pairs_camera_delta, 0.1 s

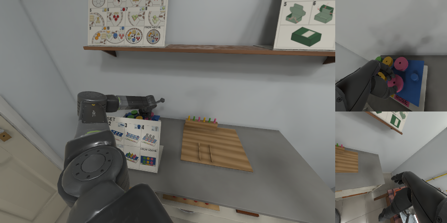R 427 84 12, -1 81 58, 77 -37 52, 96, tips 15 -12 123, 21 106 124, 4 106 125, -13 107 122, -28 104 102. L -153 48 867, 0 81 59, 57 48 -67, 21, tips 15 -29 125, 24 -64 125, 6 -64 125, -10 -40 66, -21 -40 59. Base. Head 50 35. Camera 663, 0 -81 -58

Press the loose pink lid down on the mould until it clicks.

R: position x=+0 y=+1 z=-1 rotation rx=+0.0 ry=+0.0 rz=+0.0 | L: position x=+0 y=+13 z=+6 rotation rx=-0.3 ry=-0.1 rz=+0.2 grip=-1 thumb thumb_x=+0 thumb_y=-1 thumb_z=+0 index index_x=+0 index_y=+0 index_z=+0 middle middle_x=+0 middle_y=+0 middle_z=+0 ring ring_x=+0 ring_y=+0 ring_z=+0 little little_x=-1 little_y=+0 little_z=-1 | base forward=+0 left=+0 turn_left=+0.0
